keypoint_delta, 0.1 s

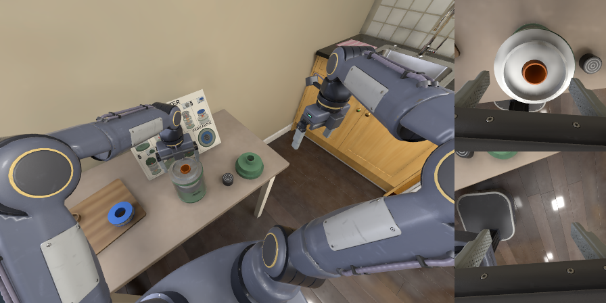R 258 394 385, 0 100 0, 92 0 40, 110. L -171 541 400, 1 100 0, 92 -1 40, 110. Base. Camera 747, 0 76 65, 100 0 0

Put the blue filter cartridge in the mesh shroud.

R500500500500500499500500499 L463480483499499500499499500 B500500500
